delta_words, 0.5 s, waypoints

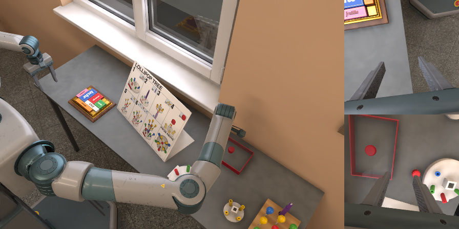R 197 1086 635, -2 100 0, -64 -1 -77, 54. L -652 1110 1046, 0 100 0, -65 0 -76, 79. Base. Camera 1208, 1 80 61, 100 -1 0

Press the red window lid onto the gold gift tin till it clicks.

R right 92 down 32 away 39 tipright 1 L right 0 B500500500
